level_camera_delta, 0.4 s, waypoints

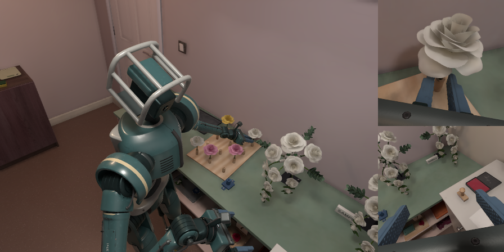R 170 734 418, 81 51 28, 33 0 -94, 110. L 428 1082 1254, 90 41 15, 16 0 -99, 20. Base. Camera 1147, 1 61 79, 100 -2 0

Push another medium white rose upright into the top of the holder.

R500500500 L516503503500500500500 B500500500
